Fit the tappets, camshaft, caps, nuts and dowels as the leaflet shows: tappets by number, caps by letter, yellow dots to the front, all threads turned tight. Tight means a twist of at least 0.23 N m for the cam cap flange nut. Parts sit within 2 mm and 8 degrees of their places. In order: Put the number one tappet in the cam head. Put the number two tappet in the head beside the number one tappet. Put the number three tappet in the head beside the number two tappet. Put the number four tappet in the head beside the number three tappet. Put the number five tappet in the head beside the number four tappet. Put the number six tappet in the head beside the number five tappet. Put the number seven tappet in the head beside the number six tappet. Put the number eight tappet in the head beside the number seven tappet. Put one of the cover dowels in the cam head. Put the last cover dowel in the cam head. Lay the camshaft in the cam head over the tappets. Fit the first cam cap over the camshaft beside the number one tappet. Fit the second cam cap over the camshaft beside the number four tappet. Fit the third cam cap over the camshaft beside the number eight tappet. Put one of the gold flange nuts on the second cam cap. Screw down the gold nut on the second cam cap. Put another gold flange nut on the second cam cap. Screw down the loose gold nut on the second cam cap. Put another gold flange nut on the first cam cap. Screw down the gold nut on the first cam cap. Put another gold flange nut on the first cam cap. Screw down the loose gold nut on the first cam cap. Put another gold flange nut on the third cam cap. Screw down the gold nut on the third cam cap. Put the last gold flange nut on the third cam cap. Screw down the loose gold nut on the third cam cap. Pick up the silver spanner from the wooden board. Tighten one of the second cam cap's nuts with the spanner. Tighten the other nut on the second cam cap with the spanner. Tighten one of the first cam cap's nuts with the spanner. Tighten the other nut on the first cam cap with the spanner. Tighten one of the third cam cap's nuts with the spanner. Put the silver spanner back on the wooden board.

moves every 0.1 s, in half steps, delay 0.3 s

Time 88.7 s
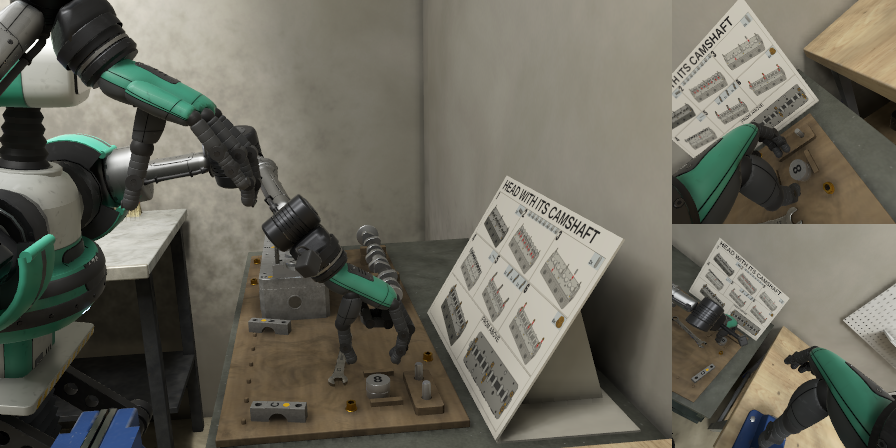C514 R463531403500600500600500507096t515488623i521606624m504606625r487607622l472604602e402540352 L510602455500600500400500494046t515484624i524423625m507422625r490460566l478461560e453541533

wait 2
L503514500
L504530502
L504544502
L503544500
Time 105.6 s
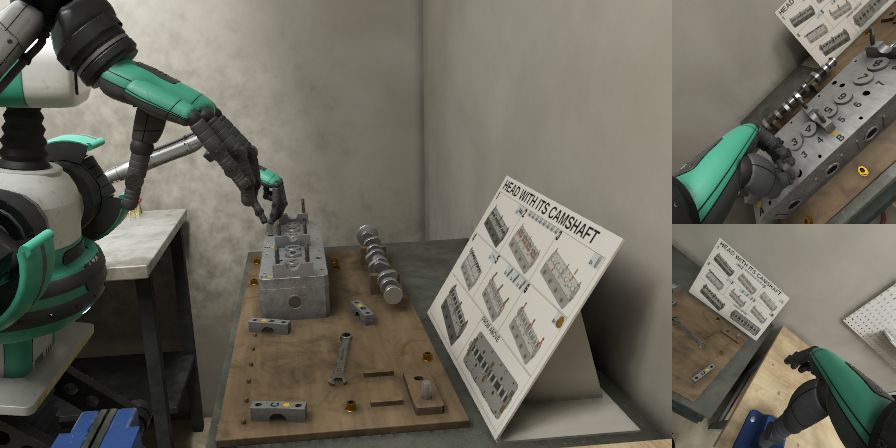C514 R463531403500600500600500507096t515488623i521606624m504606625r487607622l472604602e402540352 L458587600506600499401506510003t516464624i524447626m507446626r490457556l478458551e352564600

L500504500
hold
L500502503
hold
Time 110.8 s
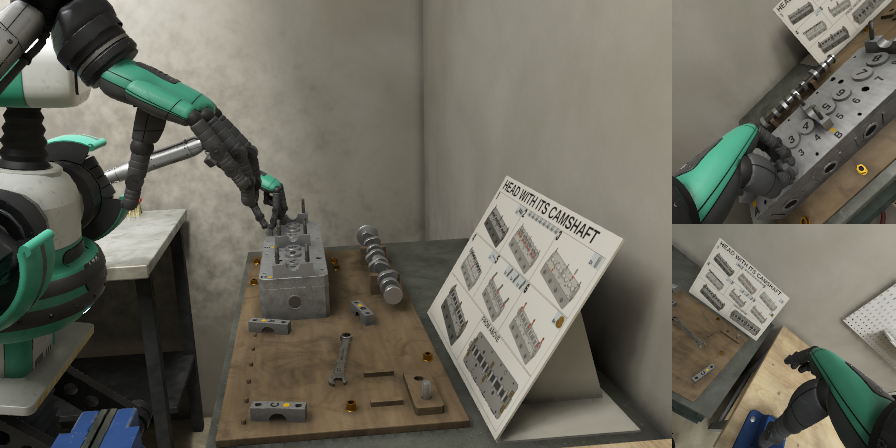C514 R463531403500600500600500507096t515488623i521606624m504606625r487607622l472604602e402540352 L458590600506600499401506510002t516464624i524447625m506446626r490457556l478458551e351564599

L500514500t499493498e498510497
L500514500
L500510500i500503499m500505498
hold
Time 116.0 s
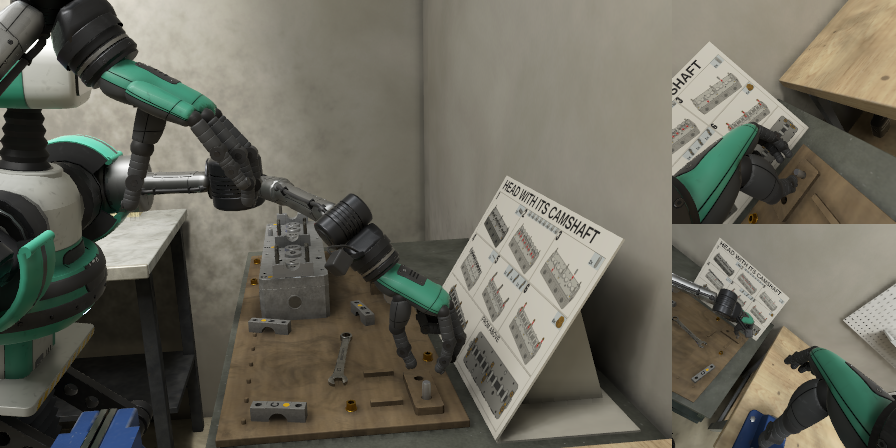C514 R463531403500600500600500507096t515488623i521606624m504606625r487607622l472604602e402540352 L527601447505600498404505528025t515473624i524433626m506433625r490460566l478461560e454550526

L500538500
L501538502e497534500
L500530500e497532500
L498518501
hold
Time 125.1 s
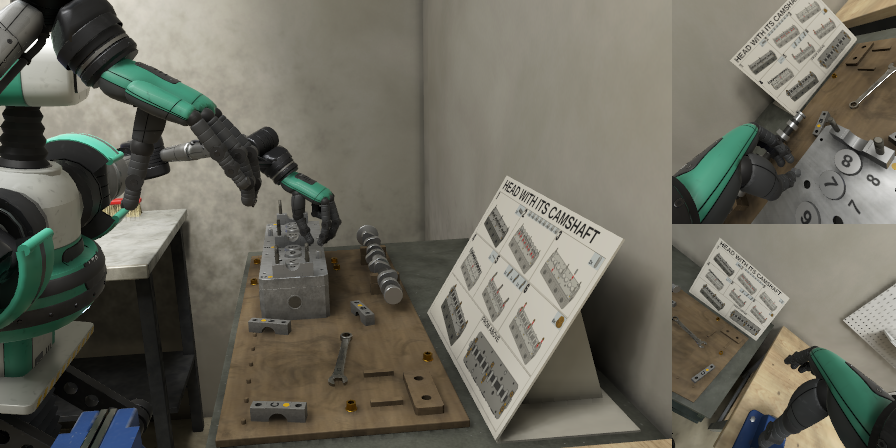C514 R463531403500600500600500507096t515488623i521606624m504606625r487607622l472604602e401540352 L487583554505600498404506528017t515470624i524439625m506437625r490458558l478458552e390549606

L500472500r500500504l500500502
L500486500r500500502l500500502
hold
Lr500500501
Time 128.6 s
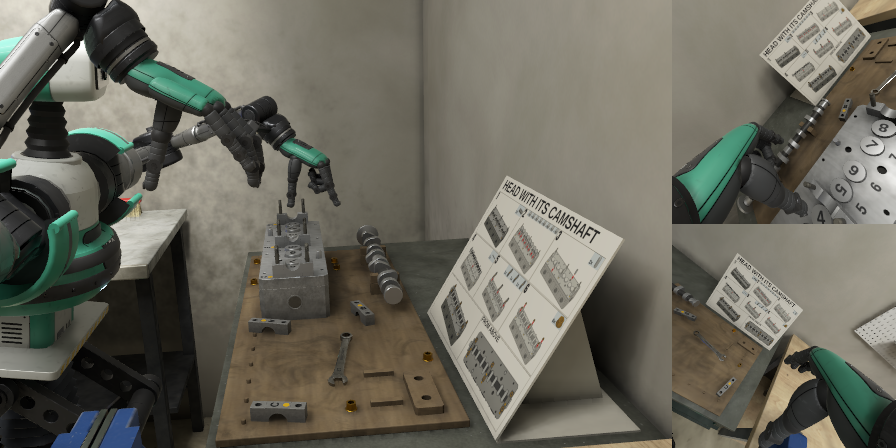C514 R461531427500600500600500507096t515488623i521606624m504606625r487607622l472604602e400540376 L485573578505600498404505528067t515509624i516397625m506456581r490460566l479461560e391548630

hold
hold
hold
hold
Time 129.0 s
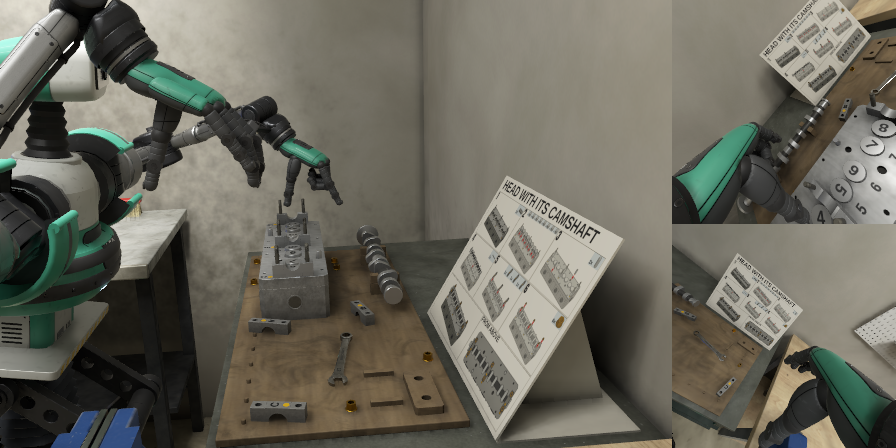C514 R461531427500600500600500507096t515488623i521606624m504606625r487607622l472604602e400540376 L485573578505600498404505528071t515512623i515397625m506456574r490460566l479461560e391548630

Ri499500500m500496500
Ri497500500m500476497r500484501l500495502
Ri496500500m501450480r500456492l502471507
Ri496500500m502446456r502439465l506443491
Ri497500500m502468458r503454448l507443463
Rm501489475r502481459l504470455
Rl500494469
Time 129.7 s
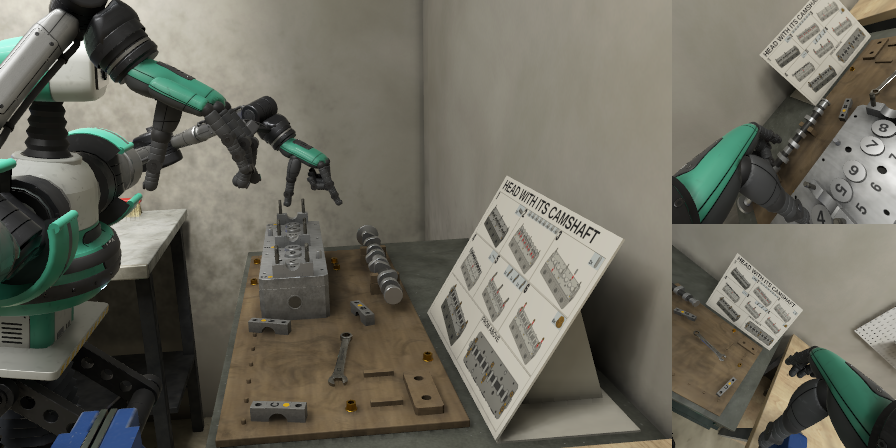C514 R461531427500600500600500507082t515488623i518605624m505565613r487572618l473583609e400540376 L485573578505600498404505528071t515512623i515397625m506456574r490460566l479461560e391548630

Rm500499495l500500491
Rr500501496l501500496
hold
Rr500500498
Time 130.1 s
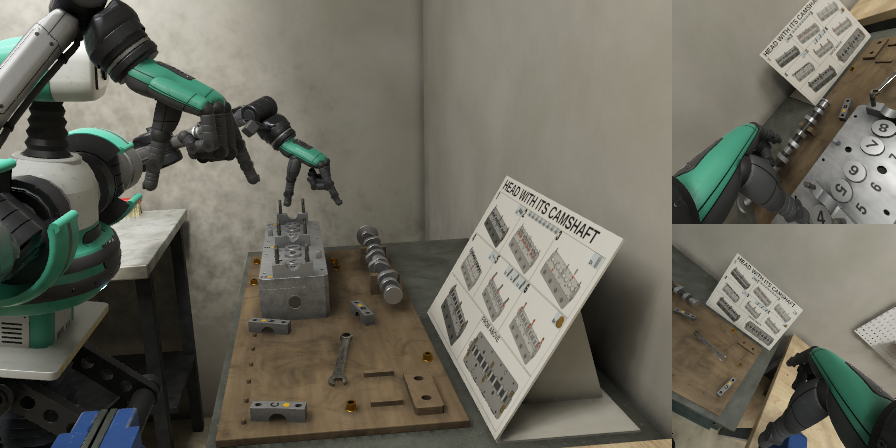C514 R461531427500600500600500507071t515488623i515604624m506544577r490540569l478539562e400540376 L485573578505600498404505528071t515512623i515397625m506456574r490460566l479461560e391548630

Rl500500499
hold
Rt500502501i500498501 Lt500494502i500502501
R505500509t500507501i500493501 L507500509500498500500t500488502i500507501
R511502524t500512501i500488501 L517502522501494502500t500485501i500512501
R524514547t500514501i500487500 L533514543503488500500t500489500i500512500
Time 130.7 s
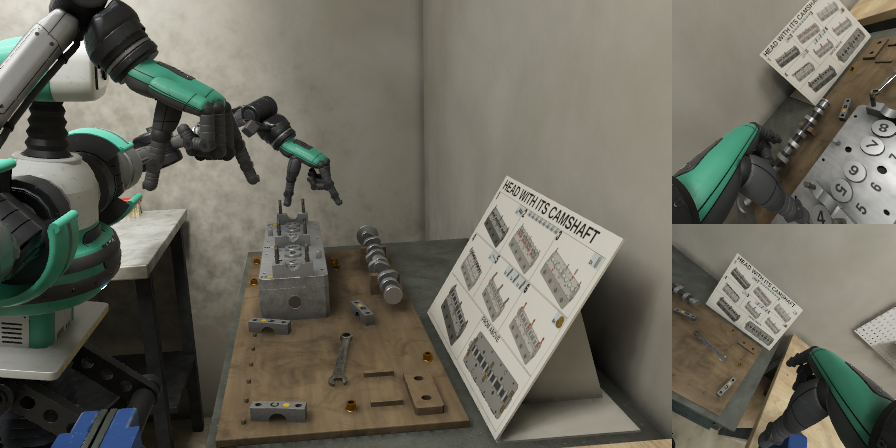C514 R461531427500600500600500507071t515488623i515604624m506544574r490540566l479539560e400540376 L485573578505600498404505528070t515512623i515397625m506456574r490460566l479461560e391548630

R534526570497500500500i500489500 L548528562506484501500t500492499i500510499
R543542588i500488500 L563542578506480501500t500490500i500510500
R549552599497500500500t500503498i500488500 L570552587507478502500t500488500i500511500
R553558604t500508499i500496500 L574558592507476502500t500497500i500503500l500500499
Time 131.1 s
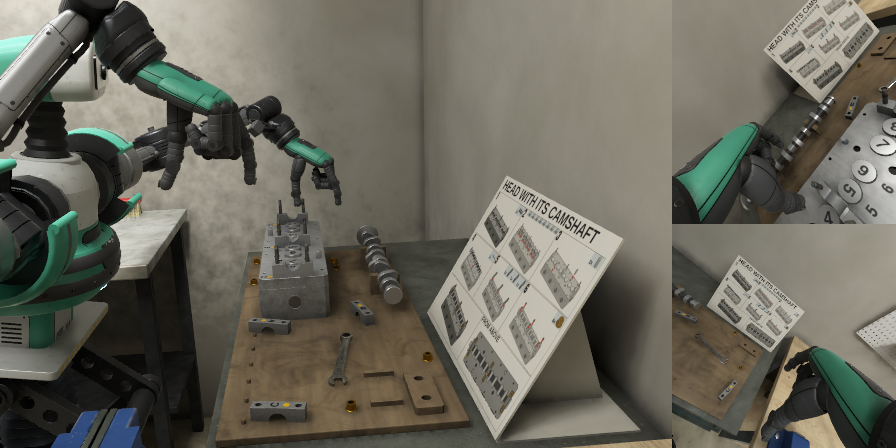C514 R465532433500600500600500507049t515502627i515589625m506544574r490540566l479539560e405537377 L490575583505600500403505523047t515496625i515411626m506456574r490460566l479461560e393549629

R552560606499500498500t500511500i500496500e569466543 L574560592507474502500t500502500i500501500
R551558605499500498500t500502500i500497500 L569554586506476501500t500498500i500503500
R551558605t500510500i501485498m500500498r500500498l500500498 L559548576506480501500t500497500i500504500
R551558605499500498500t500502500i500499500m501500500r500501500l501500500 L544534557506486501500t500496500
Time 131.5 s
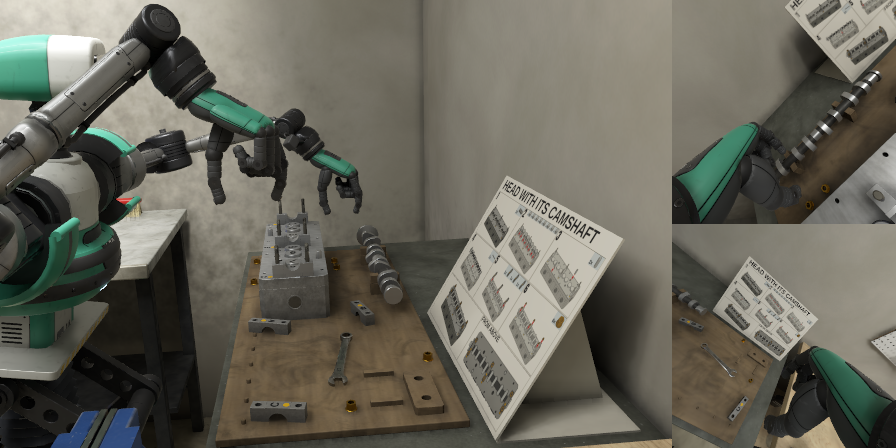C514 R475543453500600498600500507037t515509624i515579626m506544574r490540566l479539560e418530384 L504585601502600505400502508034t515487625i515421625m506456574r490460566l479461559e401551627

R552560606t500504500m500500501 L529522538504490499500i500503500e525498490
R552558606499500498500m500500501r500500501l500500501 L515510519t500494499i500507499m500500499r500500499
R551558605 L506502508t500500499i499500500m500501500r500501500
R551558605499500498500 L500500500500498500500t500499500i500497500m500500501r500500501l500500501
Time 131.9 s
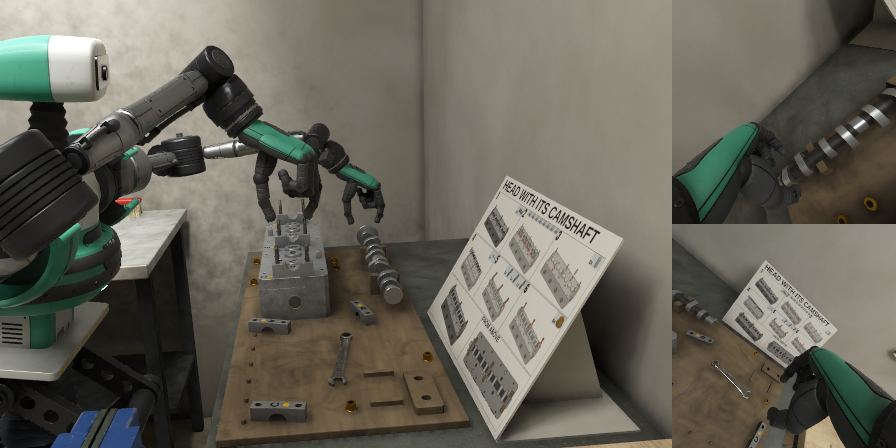C514 R487557477500600496600500507027t515516624i516574625m507544574r490541566l479539559e434525398 L515595616499600508400500495029t515485625i515424626m506456574r490460566l479461559e408553625

R552558606e556502601 Lm500500501r500500501
R554558605499500498500
R554558605 L500500500
R554558605498500497500
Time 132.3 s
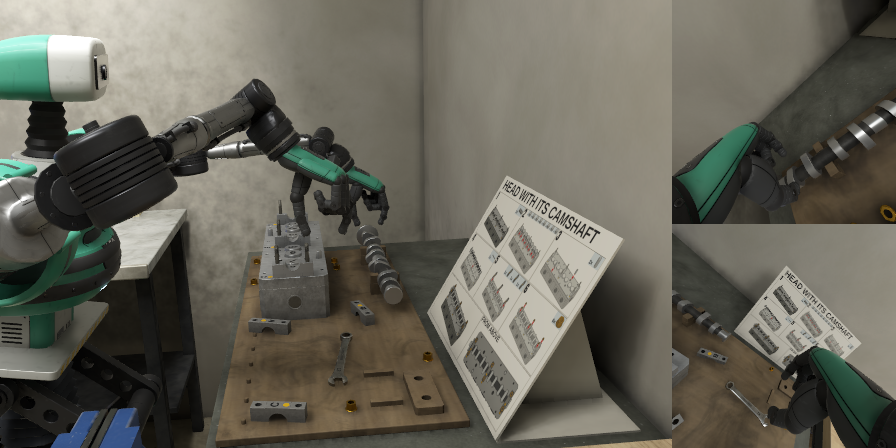C514 R496567496499600494600501507027t515517624i516575626m506544574r490540566l478539560e448525418 L516595617500600508400500493027t515483624i515424625m506457574r490460566l479461560e409552624

R552558606
R552558606
R553558604500500497500
R549552596
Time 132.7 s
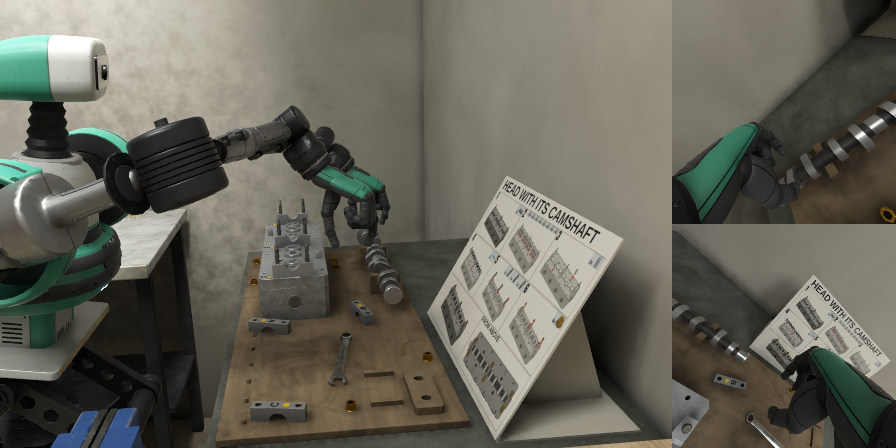C514 R507579517499600492600501507027t515517624i516575626m506544574r490540566l478539560e456529441 L516595617500600508400500493027t515482624i515424625m506457575r490460567l479461560e409552624

R543544585499500496500e492562610
R533530563e489562584
R521522540e490544559
R513510517
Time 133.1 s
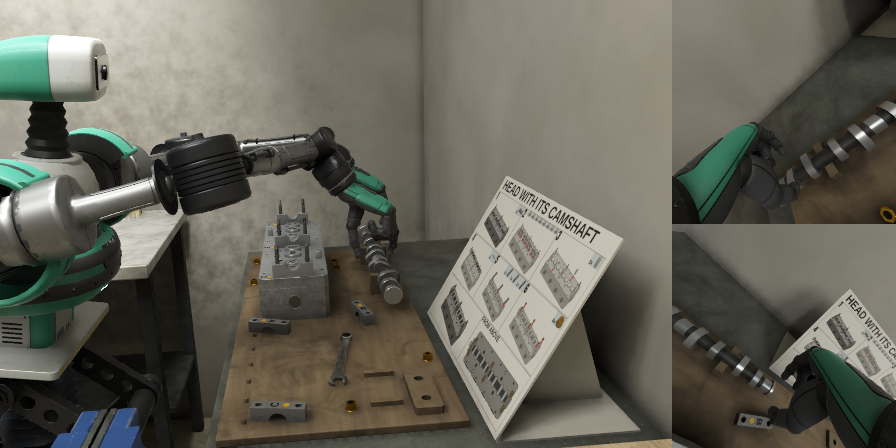C514 R517591538499600492600501507027t515517624i515575626m506544574r490540566l478539560e456539464 L516595617500600508400500493027t515482624i515424625m506457575r490460567l479461560e409552624

hold
R502500499
R500500500500500500500
hold
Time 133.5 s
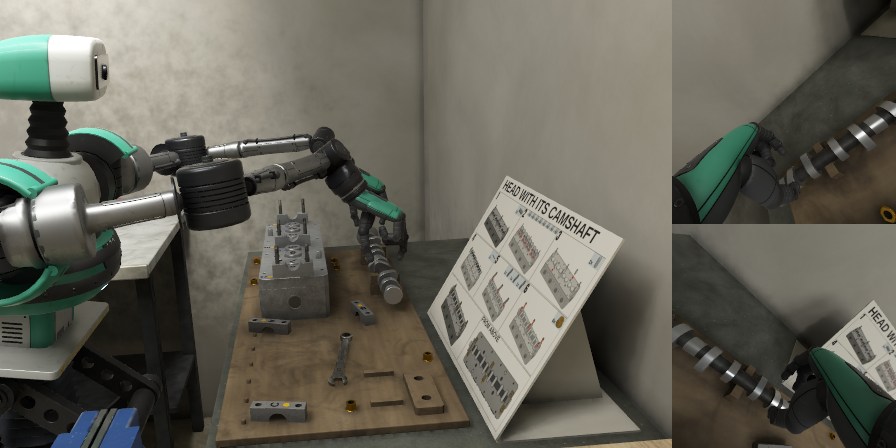C514 R521595545501600491600500507027t515517624i516575626m506544574r490540566l478539560e454545472 L516595617500600508400500493027t515482624i515424625m506457575r490460567l479461560e409552624

hold
hold
hold
hold
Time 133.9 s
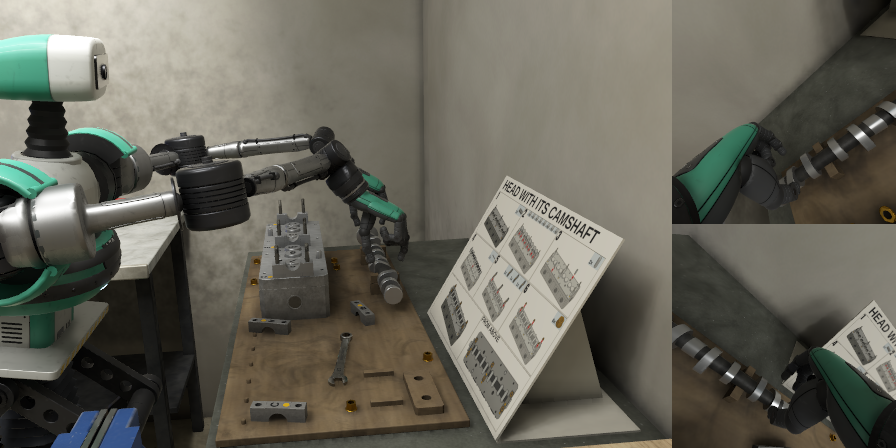C514 R521595545501600491600500507027t515517624i516575626m506544574r490540566l478539560e454545473 L516595617500600508400500493027t515482624i515424625m506457575r490460567l479461560e409552624

hold
R500498497
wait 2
R498498501
hold
R500504500 L500504500
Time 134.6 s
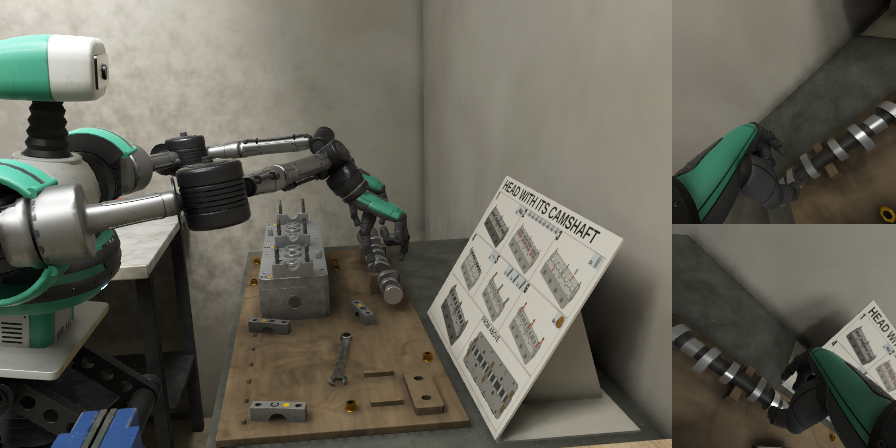C514 R522595545501600491600500507027t515517624i516575626m506544574r490540566l478539560e455545472 L516595617500600508400500493027t515482624i515424625m506457575r490460567l479461560e409552624

R502516499 L500516500
R502530499 L500530500
R500542500e501530502 L500542500
R500550500e501538502 L498548501
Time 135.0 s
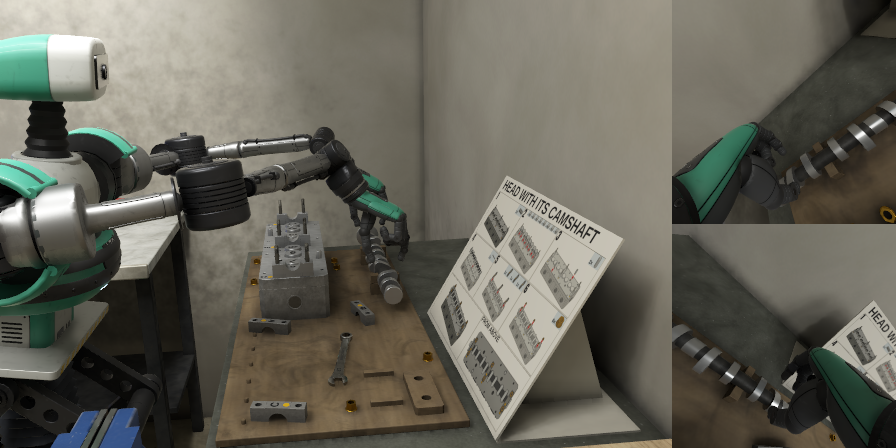C514 R522596545501600491600500507027t515517624i516575626m506544574r490540566l478539560e455546472 L516597617500600508400500493027t515482624i515424625m506457575r490460567l479461560e409552624

R500550500e500534500 L500546500
R500542500 L500540500
R500526500 L499526498
R500514500 L499514498
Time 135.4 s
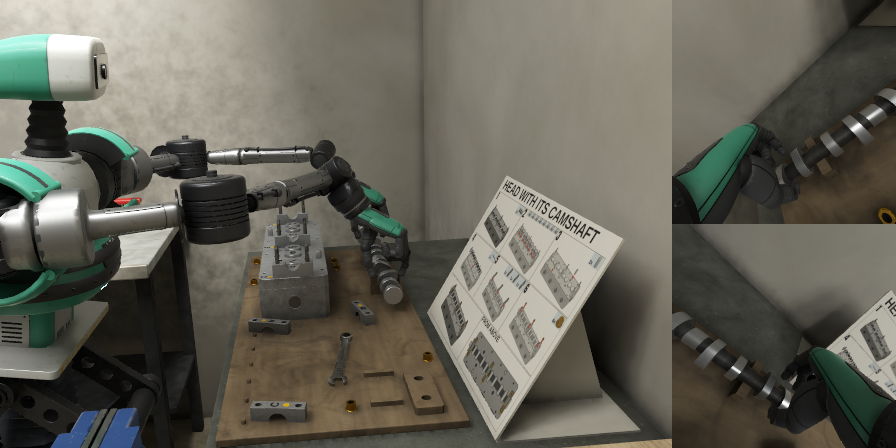C514 R522605545500600491600500507027t515517624i516575626m506544574r490540566l478539560e455552473 L516606617500600508400500493027t515482624i515424625m506457575r490460567l479461560e409555624

hold
L500500500
hold
hold
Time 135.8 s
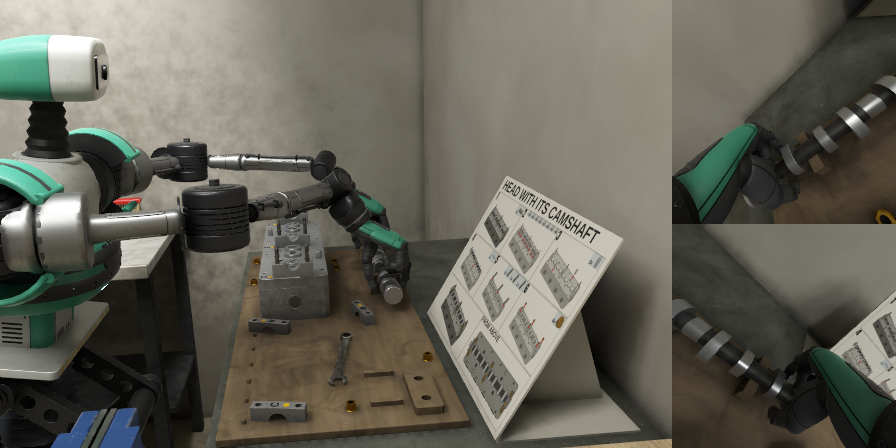C514 R522609545501600491600500507027t515517624i516575626m506544574r490540566l478539560e454554473 L516610616500600508400500493027t515482624i515424625m506457575r490460567l479461560e409556624

hold
Rt500505500i500495500 Lt500495500i500504500
Rt500506500 Lt500494500i500505500
Rt500506500i500495500 Li500505500
Rt500505500i500495500 Lt500496500i500505500
Rt499504500i499495500 Lt500496500i500505500
Rt499504500i499494500 Lt500496500i500505500
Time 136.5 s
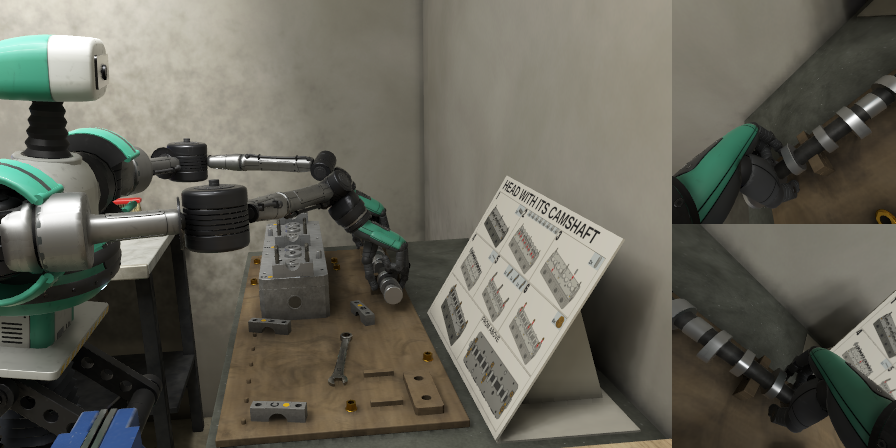C514 R522609545501600491600500507020t515522624i516571626m506544574r490540566l478539560e454554473 L516610617500600508400500493021t515478624i515427625m506457575r490460567l479461560e409556624

Rt500505500i500494500 Lt500496500i500505500
Rt500505500i500494500 Lt500496500i500505500
Rt500505500 Lt500495500i500505500
Rt501510497i502489496m500500499r500500499l501500499 Lt500495500i500505500
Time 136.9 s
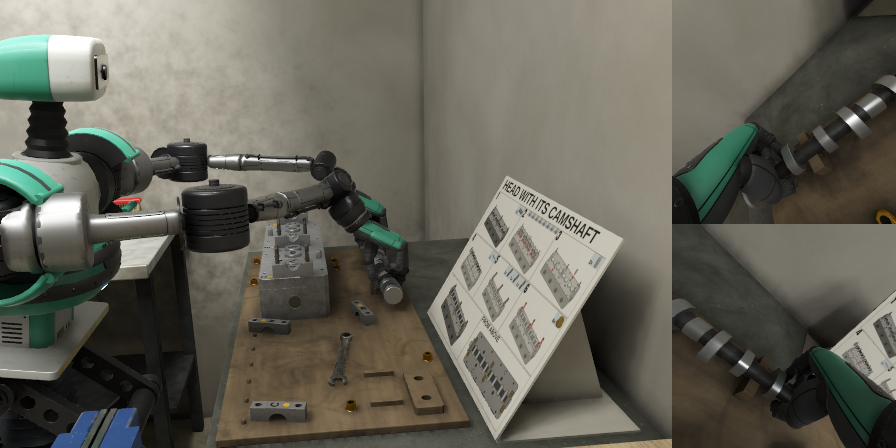C514 R522609545501600491600500507012t515527625i515565626m506544574r490540566l478539560e454554473 L516610617500600508400500493013t515473625i516433625m506457575r490460567l479461560e409556624

Rt502522492i504477490m500500497r500500497l501500497 Lt500491497i501509497m500500499r500500499l500500499
Rt504532486i507467484 Lt502479492i504521491m500500497r500500497l501500497
Rm500500497r500500497l501500497 Lt504468486i506531485
Rt503532486m500500497r500500497l501500497 Lt503468486m500500497r500500497l501499497
